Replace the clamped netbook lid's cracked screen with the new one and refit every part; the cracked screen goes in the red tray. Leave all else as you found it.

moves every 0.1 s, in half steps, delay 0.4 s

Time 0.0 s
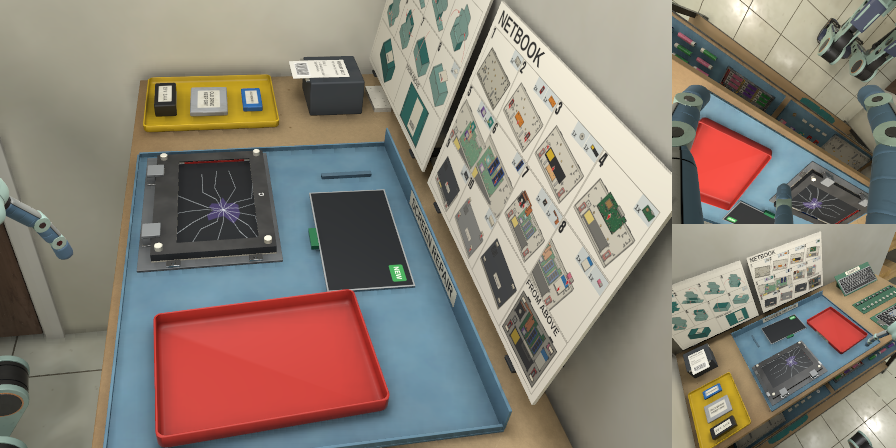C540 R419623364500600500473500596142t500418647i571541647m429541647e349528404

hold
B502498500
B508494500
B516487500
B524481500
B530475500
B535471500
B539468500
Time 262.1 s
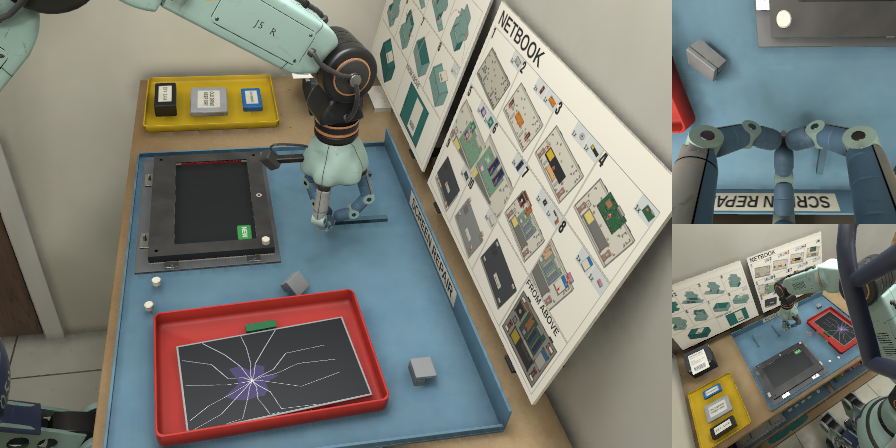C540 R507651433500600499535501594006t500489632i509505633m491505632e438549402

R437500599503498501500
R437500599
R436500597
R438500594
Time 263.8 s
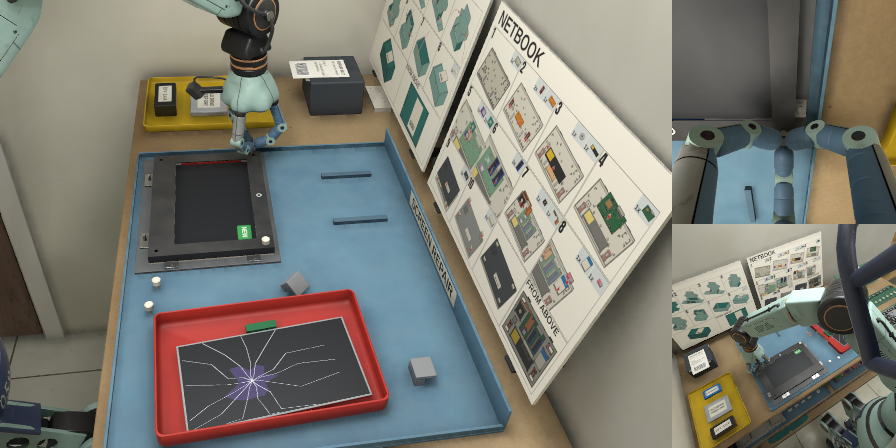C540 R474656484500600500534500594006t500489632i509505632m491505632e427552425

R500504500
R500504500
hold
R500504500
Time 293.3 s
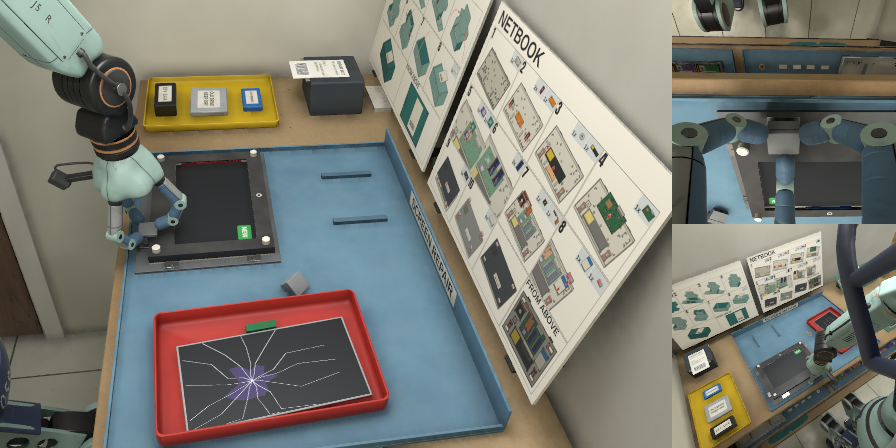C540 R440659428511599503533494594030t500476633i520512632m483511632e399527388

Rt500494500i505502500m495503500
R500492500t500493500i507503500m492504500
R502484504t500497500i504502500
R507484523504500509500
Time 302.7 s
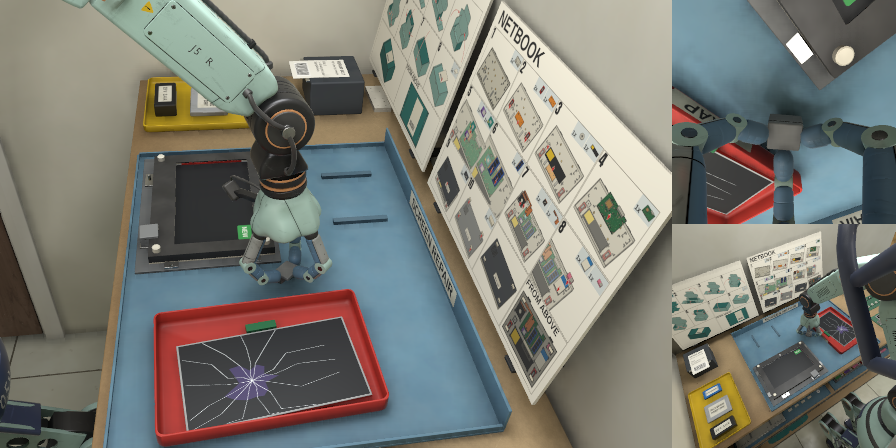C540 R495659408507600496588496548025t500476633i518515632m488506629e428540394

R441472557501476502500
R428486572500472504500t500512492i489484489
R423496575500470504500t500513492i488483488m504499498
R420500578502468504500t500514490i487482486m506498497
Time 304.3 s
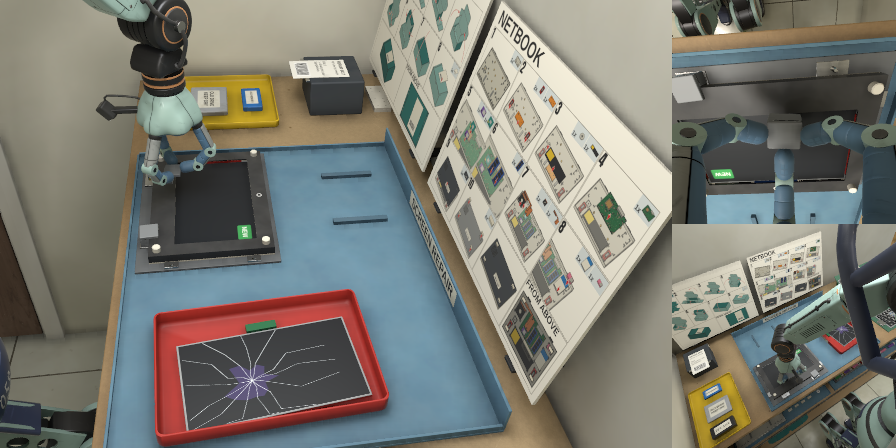C540 R445651457502600498538501592024t500476632i520514632m490506629e409532403

hold
hold
hold
R502500499502508499500t500515490m500500501
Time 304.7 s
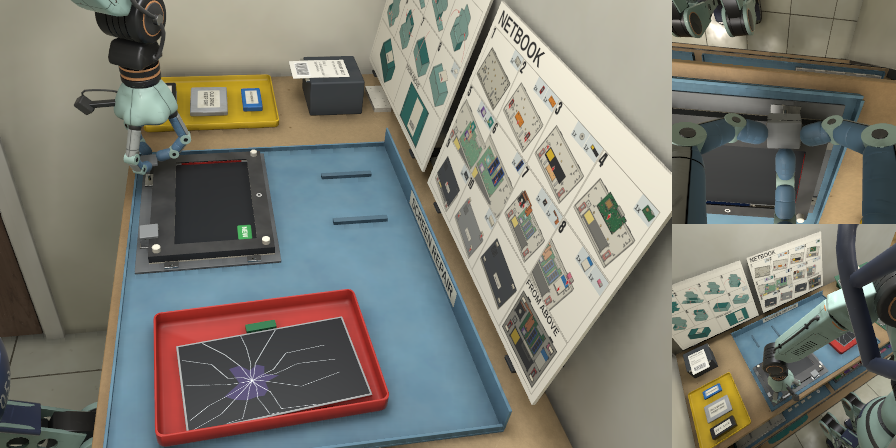C540 R435655467501600498526502596024t500476633i520513632m490507630e409535410

R504500498503514496500
hold
hold
R500504500
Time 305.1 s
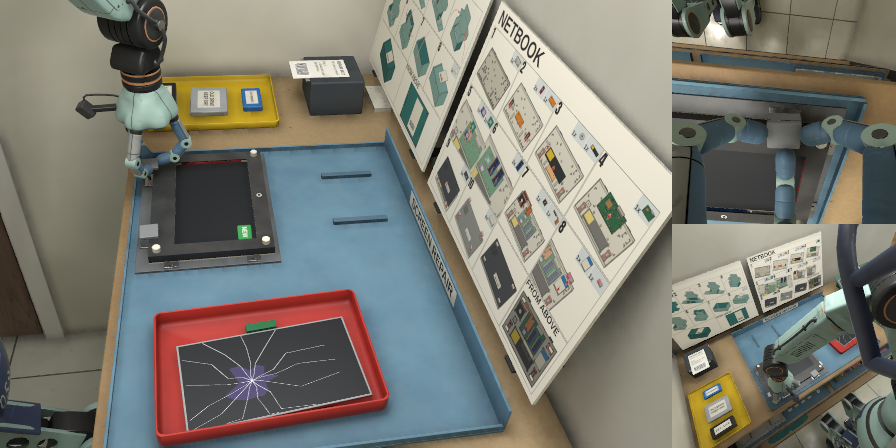C540 R435657467500600498526502597024t500475633i520513632m490507630e410535411

R500506500
R500506500i487481485m499500501
R500506500
R500508500
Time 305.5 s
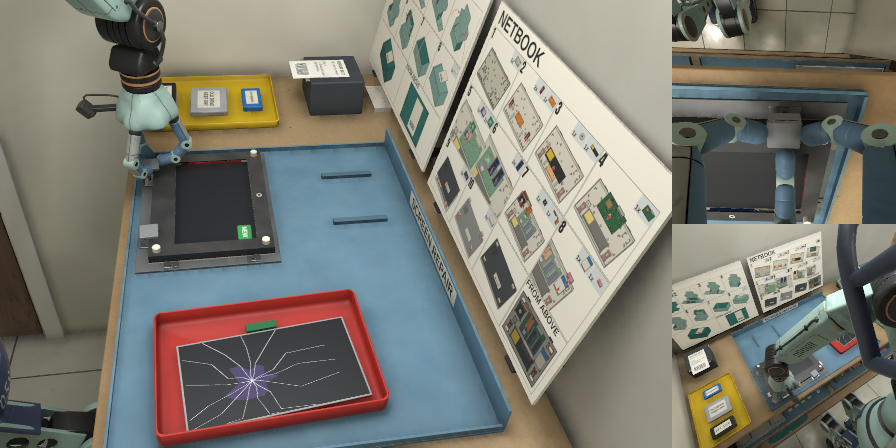C540 R436657467502600499532500595024t500475633i520513632m490507630e409535410

R500508500
hold
hold
hold
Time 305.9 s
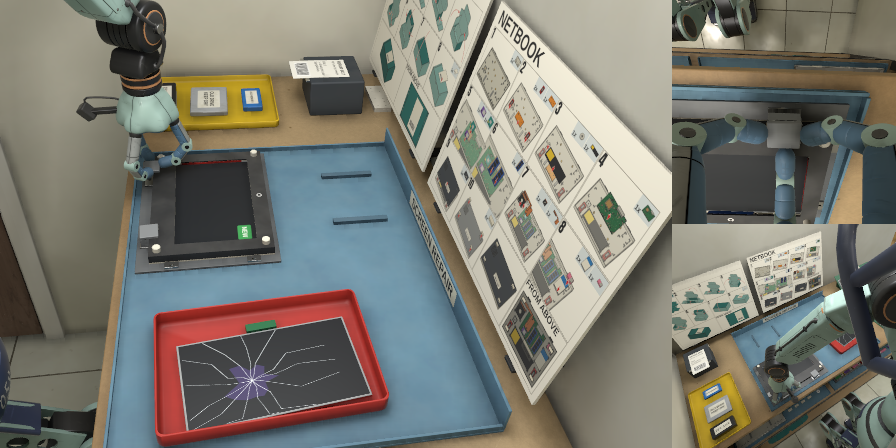C540 R436658467502600499532500595025t500475633i520513632m490507631e410535411

R500504500t500508495i491492494
R500508500t500499500i499500500
Rt500498500i502501500m498501500
R500500500t500495500i505501500m496502500
R500492500t500491501i509504502m487508501
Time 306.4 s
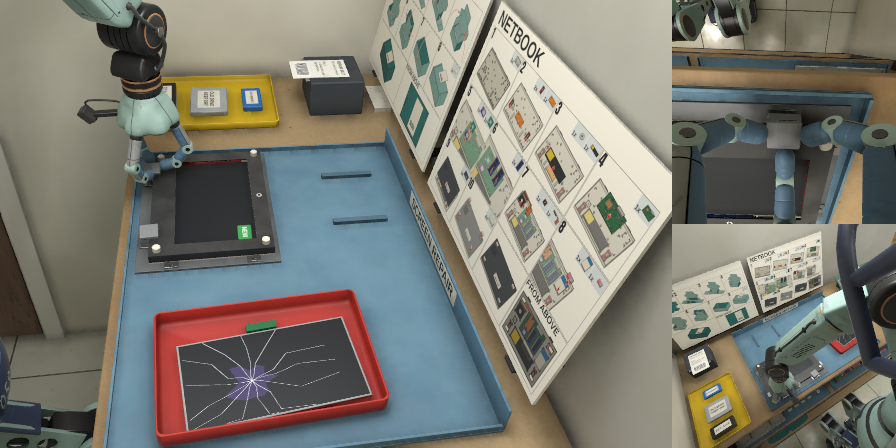C540 R436659467502600499532500595025t500475633i519513632m490507631e410535411

R500484496t500495500i507502500m487507501
R505484478496504495500t500499500i503500500
R510490460490506494500
R508500470m497501501
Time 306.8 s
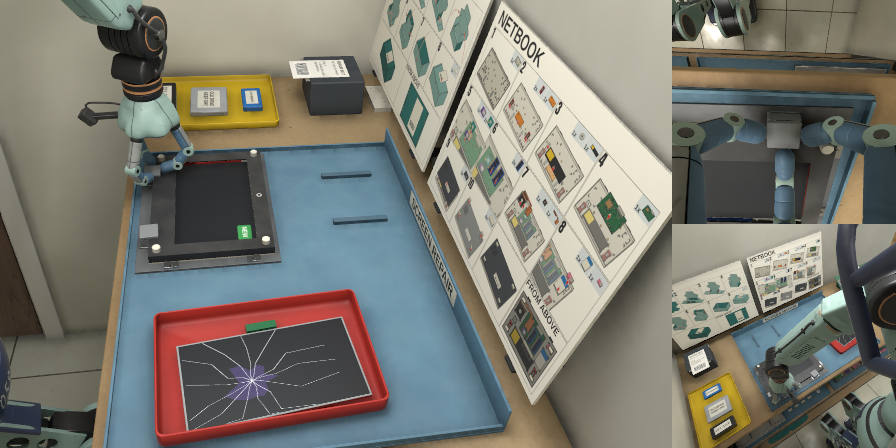C540 R436660467502600499532500595028t500473632i521514632m488508631e410536412

R504510489
R502514499
R500514500
R500514500
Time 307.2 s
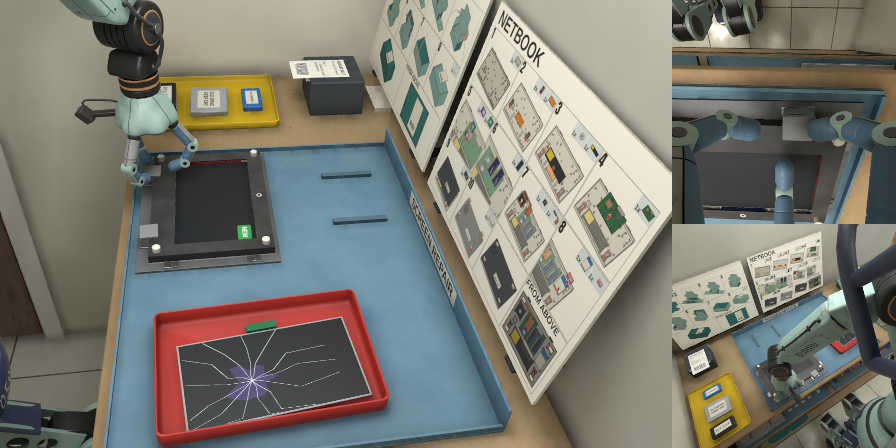C540 R437657464504600497533502594044t500469633i527516633m476514632e409534408

R502516499
R501520497i502501504
R501524497
R501522497i503502507
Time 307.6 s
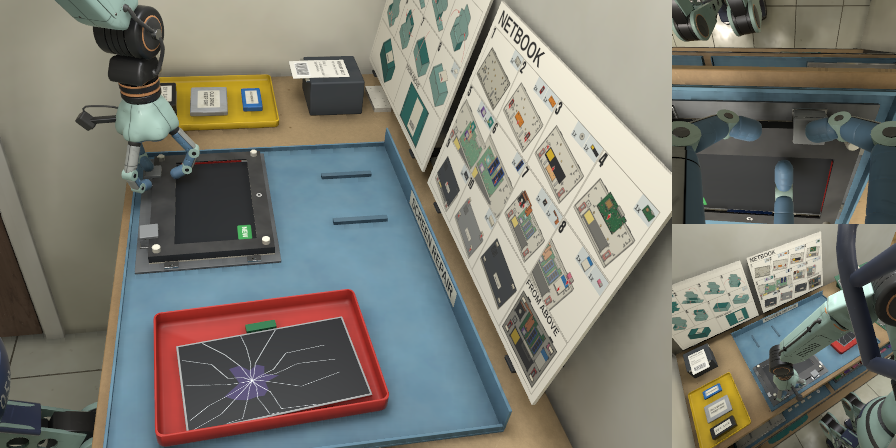C540 R437659461504600495534503594044t500470633i525515631m474515633e409534409

R502518495i504502509
R502508495i505503510
R502498495i506503511
R503490496
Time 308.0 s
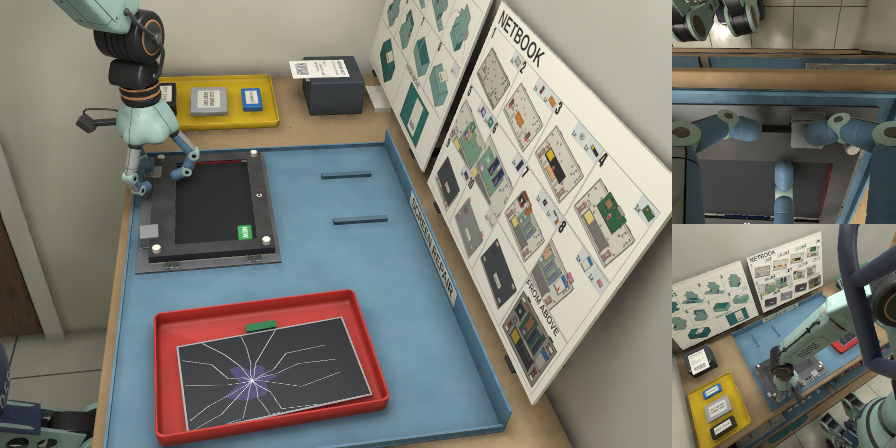C540 R437660461504600496534502594043t500470633i524514627m474515633e410535410

R501484497i506503508
R500488500i505503505
Ri502501500
Ri498499496
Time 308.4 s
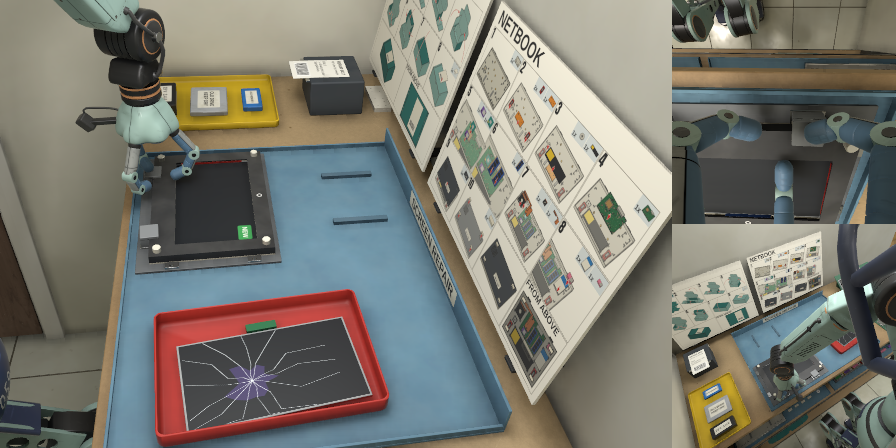C540 R437659461503600496534502594043t500470633i524514630m474515633e410534409

Ri497498495
R501500497i497498496
R501498484502500499500
R506494466504500500500
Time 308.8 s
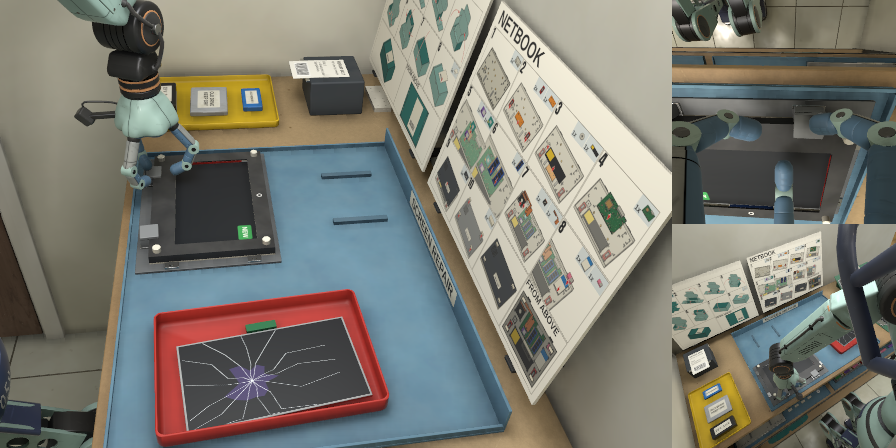C540 R437657461504600495534503594047t500470633i530517639m474515633e409534408

R510492442507500501500i500500499
R513494425510500502500
R516498417510500502500
R516502417510500502500
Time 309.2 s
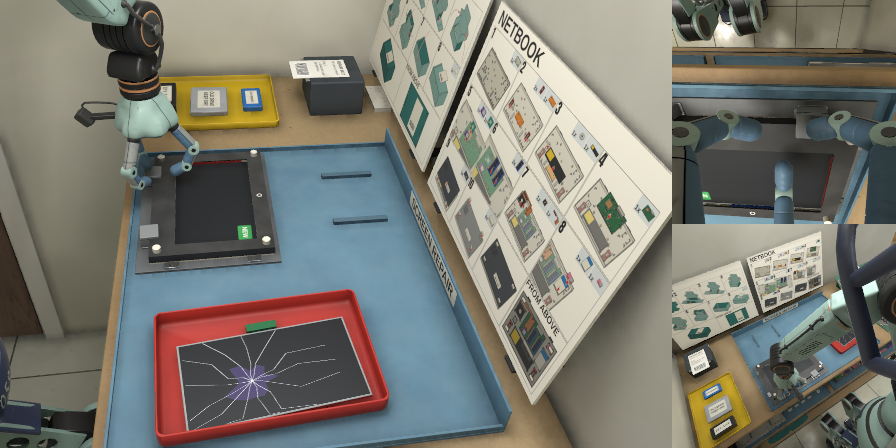C540 R438657459505600495534503594045t500470633i526515633m474515633e408533407

R511504435507500501500
R507504455504500500500
R505502478
hold
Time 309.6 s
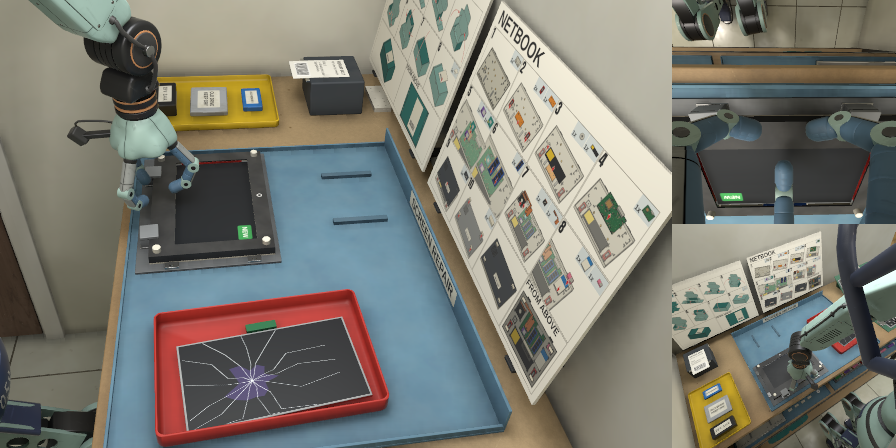C540 R440656445503600502534497594045t500470633i526515632m474515633e405529396

hold
hold
R499508498
R499516498
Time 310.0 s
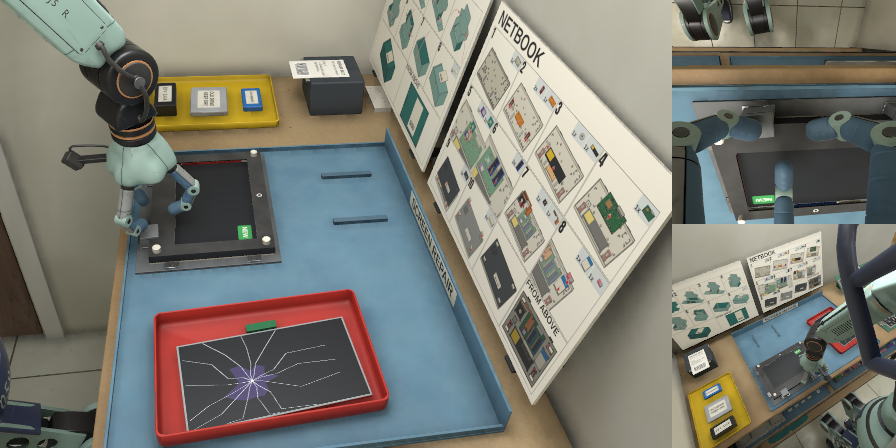C540 R442656434503600507534493594045t500470633i526515632m474515633e401527390

R500516500
R500514500
R500514500
R500518500
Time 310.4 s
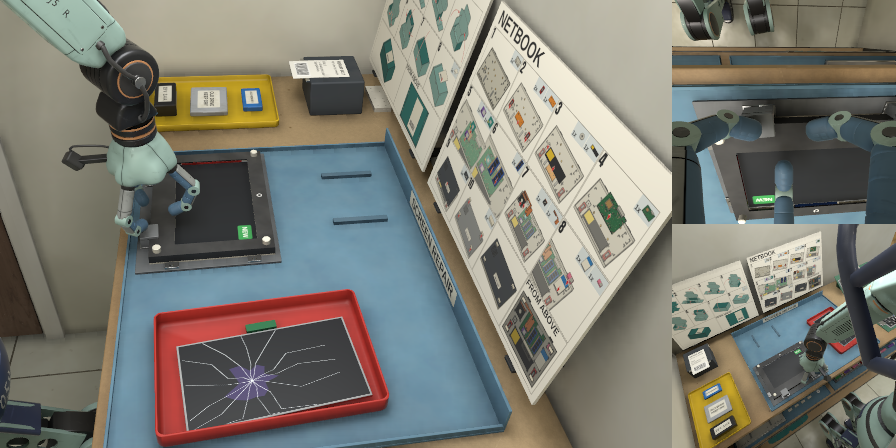C540 R442657434503600507534493594045t500470633i526515632m474515633e402528390

R501522502t500499503
R502524504t500498505
R503526505t500497507
R503528505t500496509
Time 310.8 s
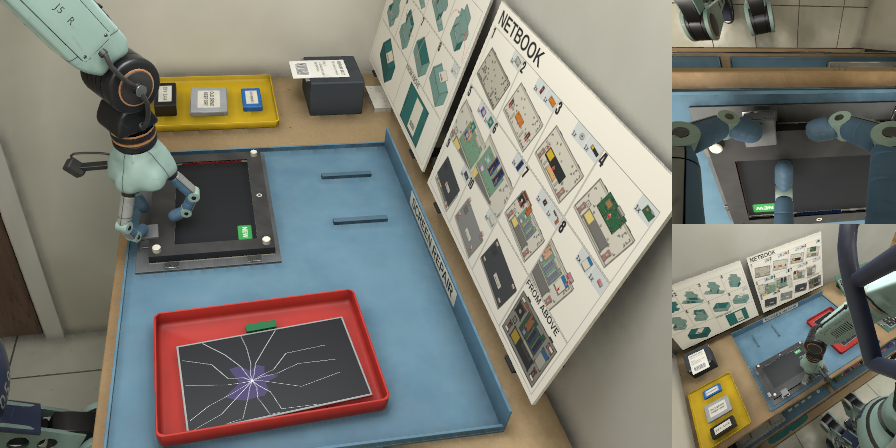C540 R442659434502600506534493594044t500471630i526515632m474515633e404528392

R501528506504498500500t500495510
R502524508t500494511
R503514507t500493512
R503500507t500492513
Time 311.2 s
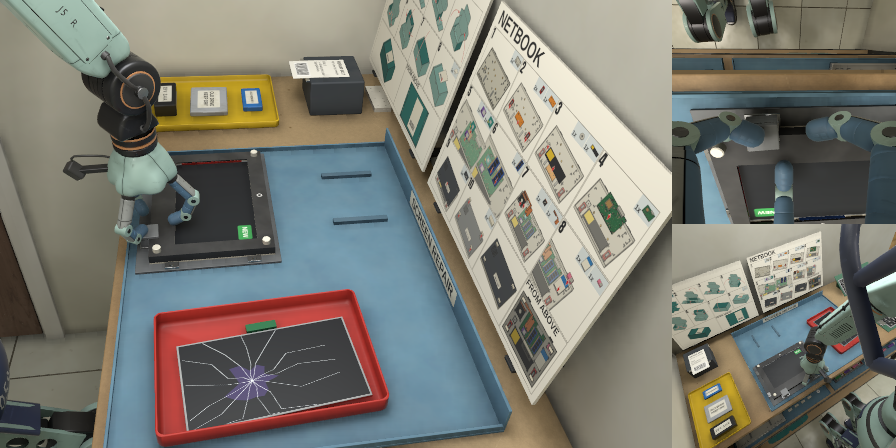C540 R441660433502600505534495594042t500473626i526515632m474515633e405529393

R503488505
R502484504t500492509
R500488500504500498500t500493505
Rt500496502
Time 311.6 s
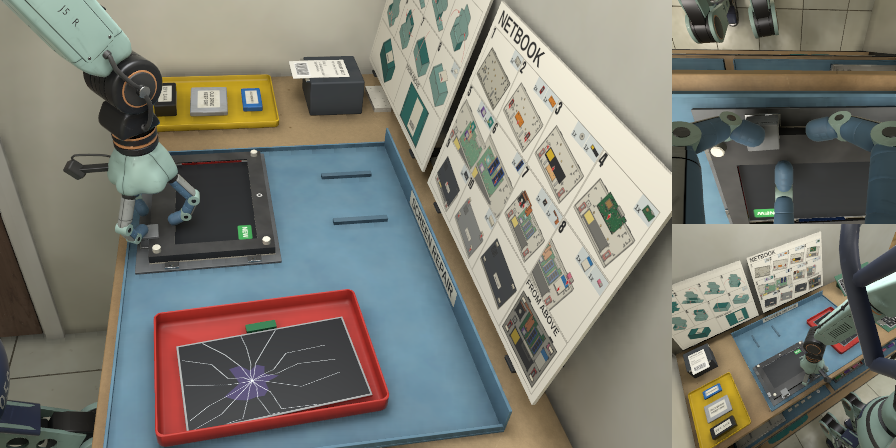C540 R441660433501600504534496594043t500473627i526515632m474515633e405529393

Rt500499499
Rt500502496
R499500498t500504494
R495502485496498495500t500504495
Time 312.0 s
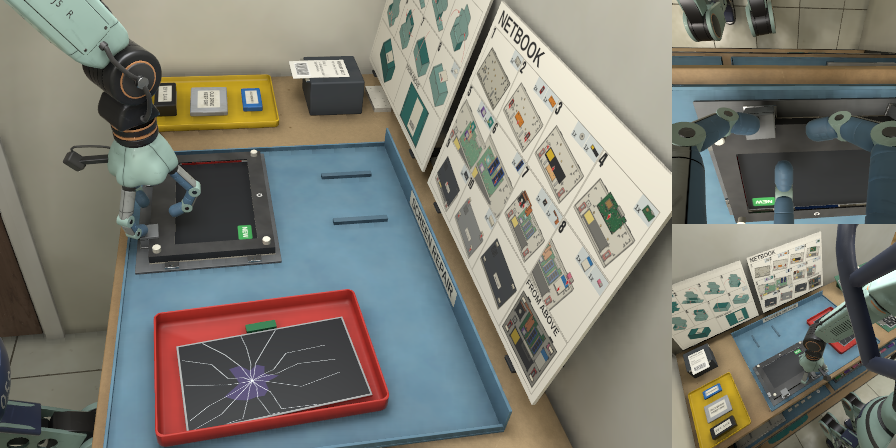C540 R442657434502600506534494594047t500466640i526515632m474515633e402528391

R492506470493496490500
R492514470494496492500t500502498
R494522478496496495500t500501499
R497516490
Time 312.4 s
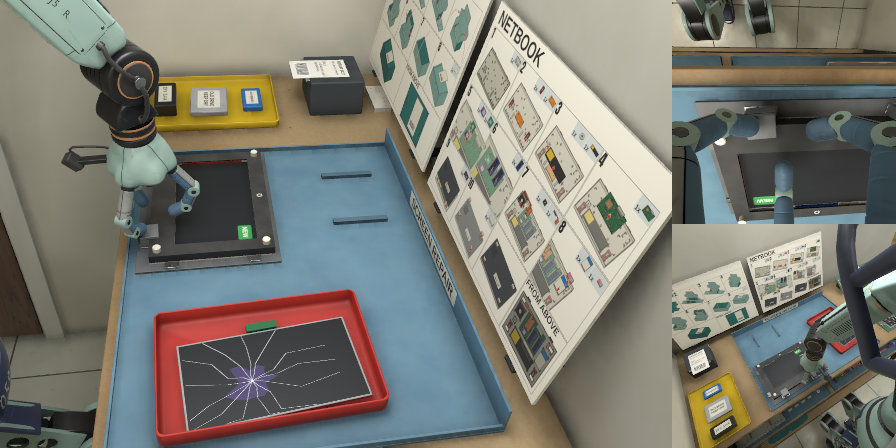C540 R442657434502600506534493594047t500467636i526515632m474515633e402528390

R498506496499500498500
R500500500
hold
Rt500503500i496498500m505497500
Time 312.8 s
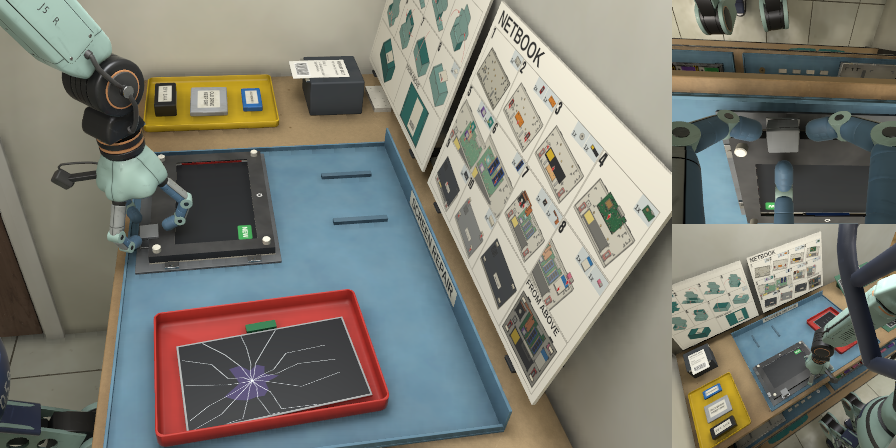C540 R440660428508600502530496595045t500470633i526515632m474515633e401527389

hold
Rt500506500i496498500
Rt500505500i496498500m505497499
Rt500504500i496498500m505497500
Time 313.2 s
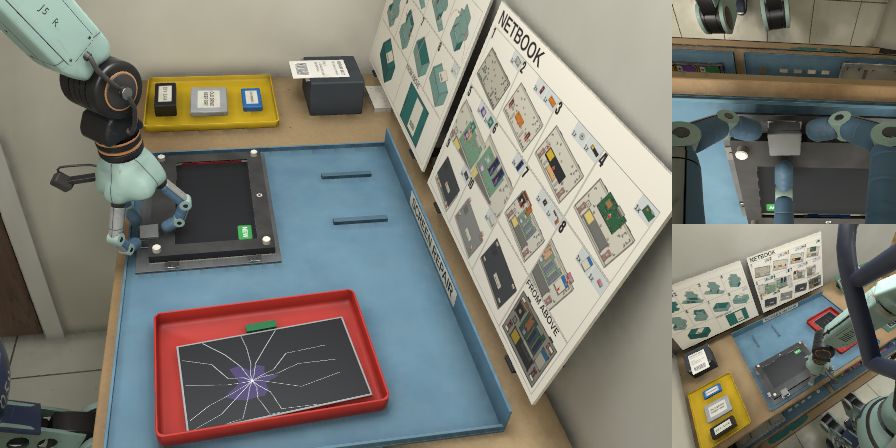C540 R440660428508600502531496595045t500470633i526515632m474515633e401527390

Rt500503500i496498500
Rt500499500i500499500m501500500
Rt500501499i497498498m503498498
Rt500502498i495497497m505497497
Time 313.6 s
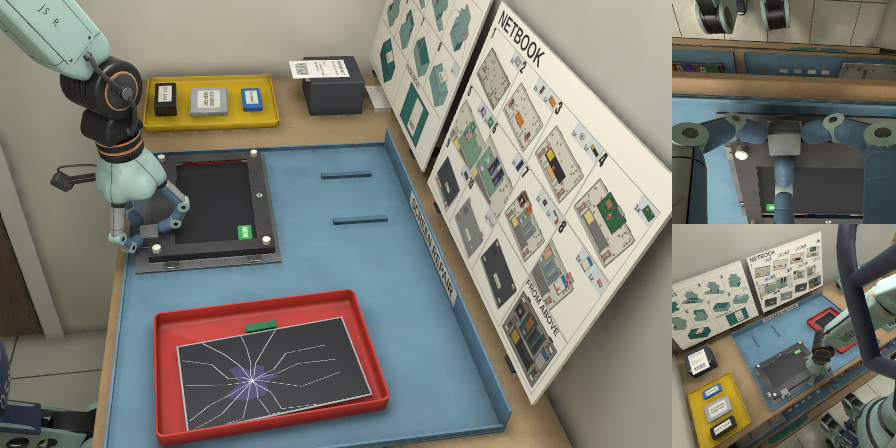C540 R440660428508600502531496595033t500476633i521513633m480512633e401527390

hold
Rt500503499
Rt500503499i495497498m505497497
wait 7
R500500500
R500498500
R500496500
R500494500
Rt500504498i494496496m507496496
Ri493495496
Rt500506497i492494495m505497497
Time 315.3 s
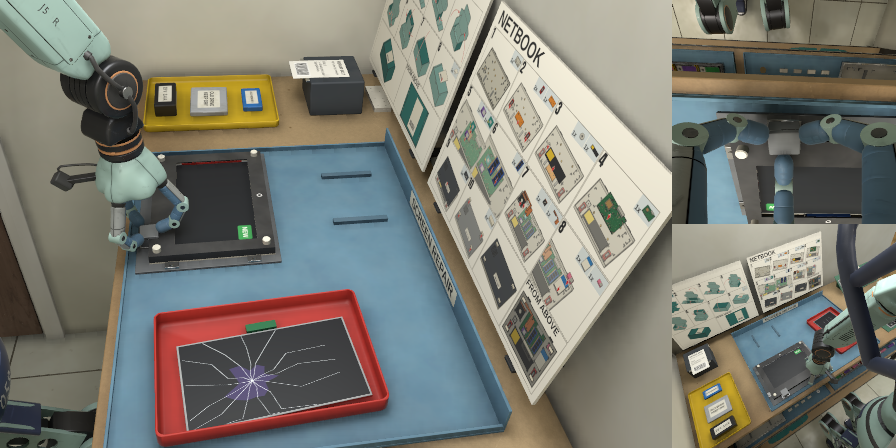C540 R440660428508600502531496595030t500477632i520512633m481511633e401527390

Rm503498499
Rt500504498i494495496m502499500
R502500499t500501500i498498499m499500501
Rt500499500i501500500m497502501
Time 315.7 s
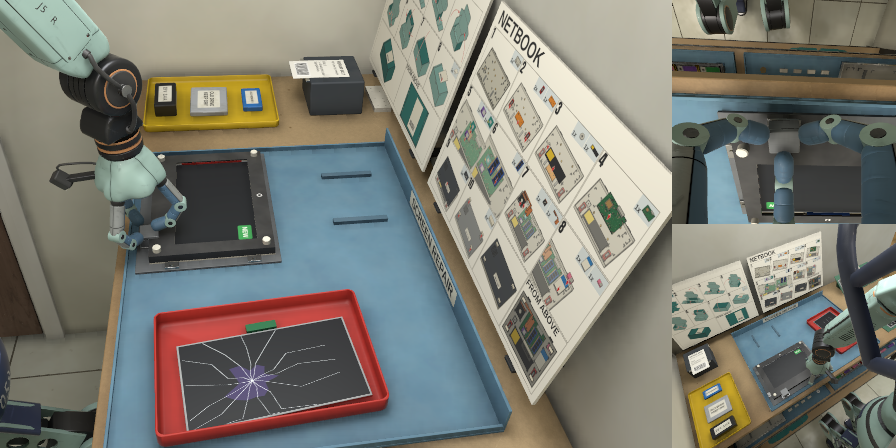C540 R440659428508600502531496595025t500477632i520512633m487508629e400527389

Rt500496500i503502500m495503501
R500498500t500494500i505503500m494504500
R500482500t500493500i507504500m488507502
R500466500
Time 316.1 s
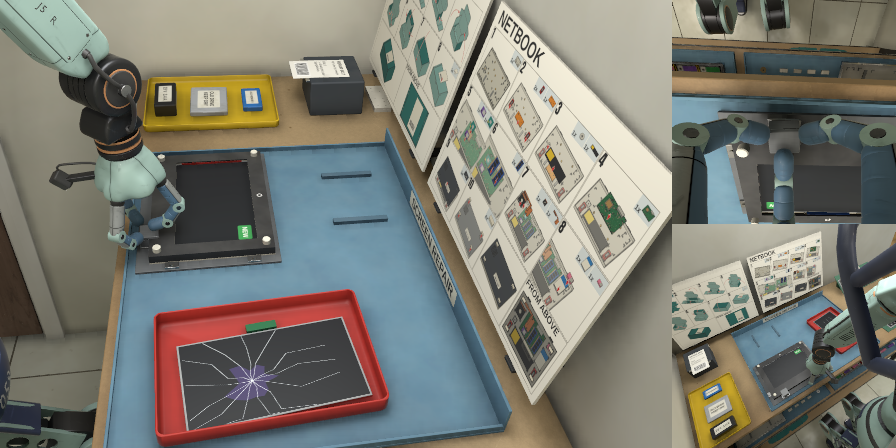C540 R440659428508600502531496595023t500477633i520512633m489506629e400527389

R500458500i503501500m491505503
R500460500
R500476500
R500492500
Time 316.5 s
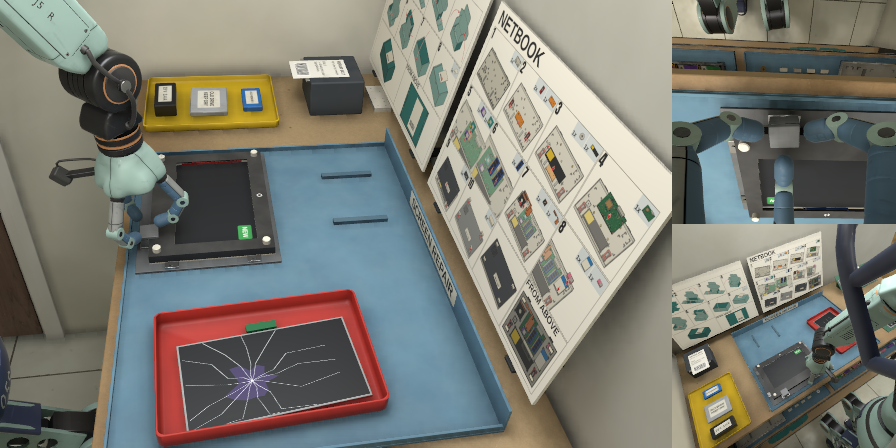C540 R440657428508600502531496595039t500471633i525515633m480511630e399527388

hold
hold
R502488508t500498503i505503506m494504507
R505472520499500503500t500491510i516509513m484510514
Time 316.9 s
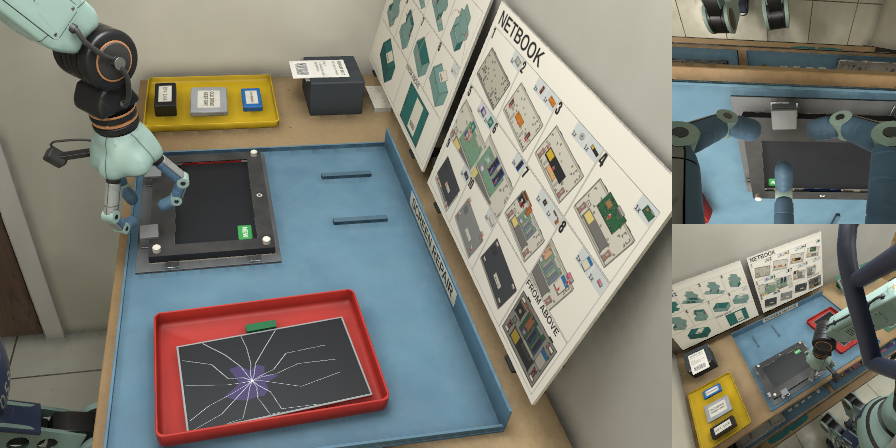C540 R440650428508600502530496595046t500469633i527515633m474515632e394525383

R509452533498502505500t500474513i524514512m475515512
R513438545499504507500t500468510i531518507m469517507
R513432549498504510500t500462505i530517502m470517502
R512434548498502510500t500472501
R509448538i510506499m490506499
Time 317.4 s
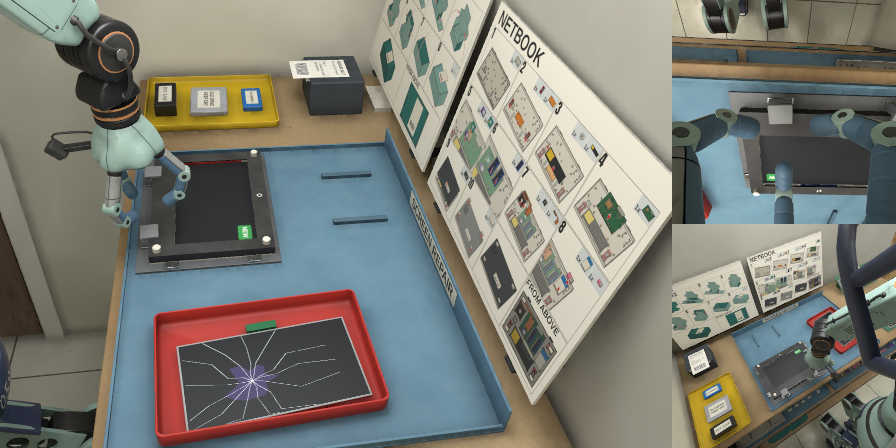C540 R441648429508600502531496595051t500468634i530517636m470517637e393525383

R506466526500502504500
R502484513
R502496504
hold
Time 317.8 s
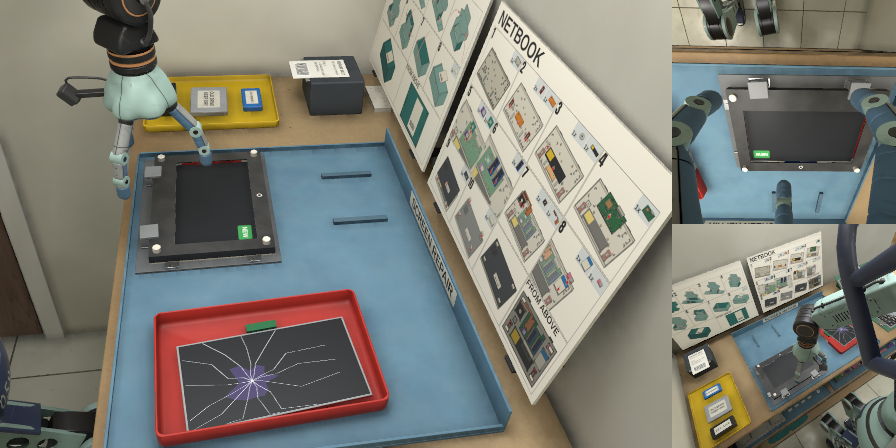C540 R443633440501600500533500594141t500424648i568539647m431540647e394525384

hold
R500500500
hold
hold
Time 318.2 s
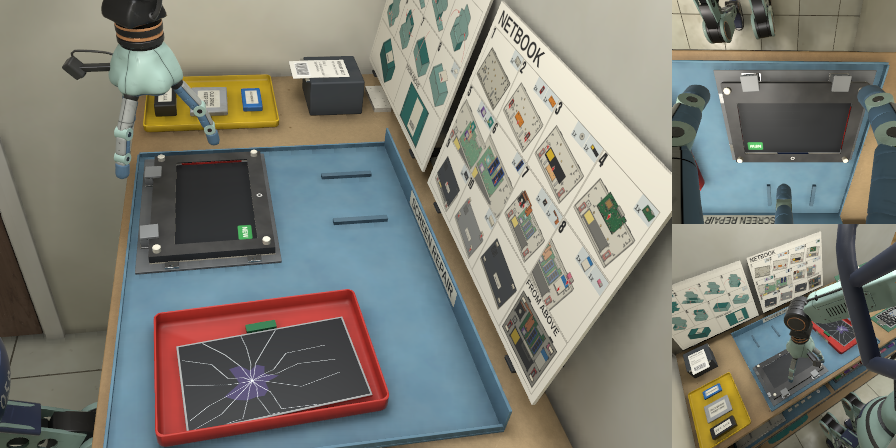C540 R444628443499600500534500594142t500418647i571541647m429541647e395526384

hold
hold
hold
hold
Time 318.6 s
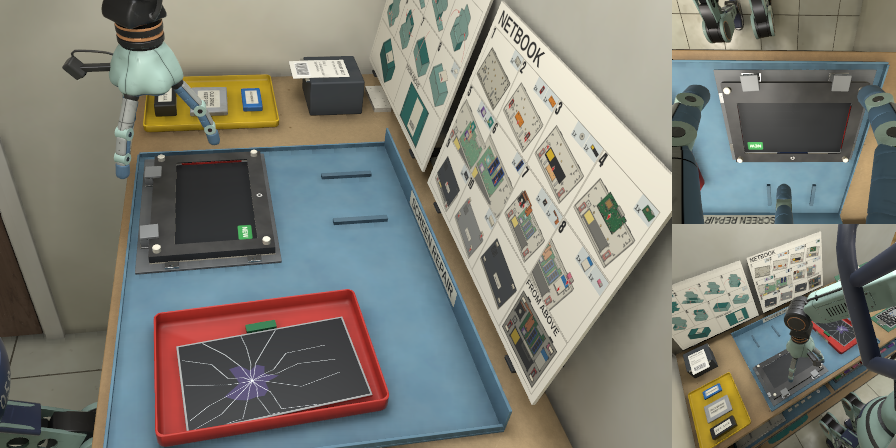C540 R444628443499600500534500594142t500418647i571541647m429541647e395526384

hold
hold
hold
hold
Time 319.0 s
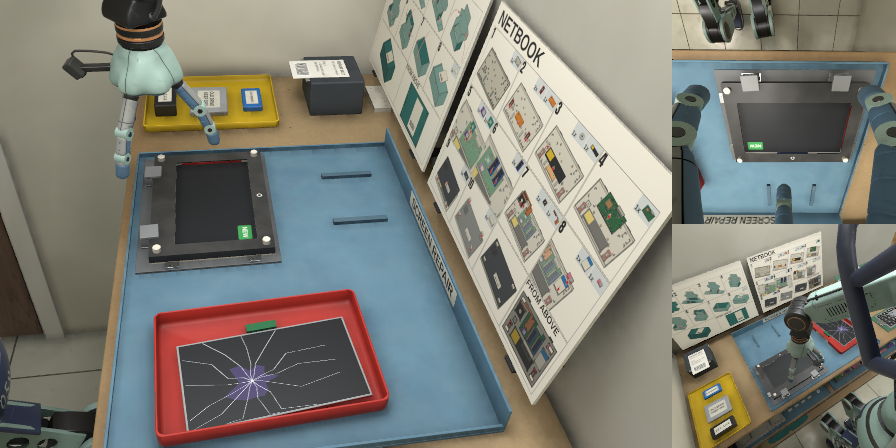C540 R444628443499600500534500594142t500418647i571541647m429541647e395526384

done
